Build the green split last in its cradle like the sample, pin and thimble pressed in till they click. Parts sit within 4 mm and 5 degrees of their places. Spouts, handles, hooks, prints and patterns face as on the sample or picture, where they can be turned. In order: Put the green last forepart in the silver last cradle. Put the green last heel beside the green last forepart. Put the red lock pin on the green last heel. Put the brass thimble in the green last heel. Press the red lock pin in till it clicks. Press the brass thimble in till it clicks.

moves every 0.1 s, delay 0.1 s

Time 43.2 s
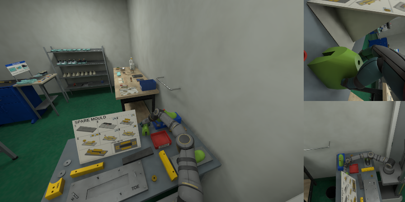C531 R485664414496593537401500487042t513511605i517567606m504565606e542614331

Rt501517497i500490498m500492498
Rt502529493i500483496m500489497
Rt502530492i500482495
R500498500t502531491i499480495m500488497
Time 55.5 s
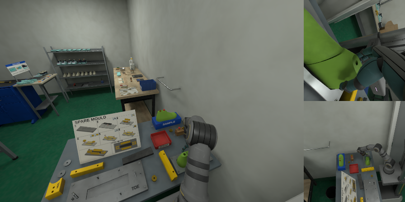C531 R555660344464593488533501406058t512504605i518575605m503575605e543573310

R500466507500494499500t501508500i500492500m501491500
R500473511500489498500t500512500i500488500m500488500
R500483516501484498500t500511500i500488500m500489500
R500488518501480497500t500505500i500495500m500495500
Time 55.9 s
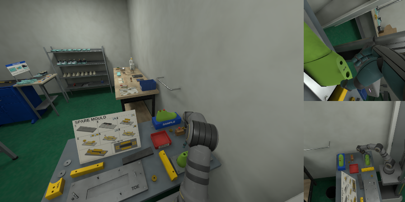C531 R555650345466593487537501407048t513508605i518570605m504569605e541570308

R500492520502478497500t500503500i500496500m500497500
R500494520502477497500t500499500i500499500m500499500
R500496521502477497500t500507499i500494499m500497499e496503504
R500497520502478498500t500502500i500499500m500499500
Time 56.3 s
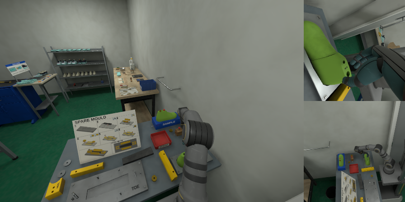C531 R555645352474595480561501421032t513516605i518561605m504561605e538570309

R500498521503478498500t500509499i500495499m500497500
R500499520503478498500t500499500i500502500m500501500
R500499520503477498500m500501500
R500499520503477498500
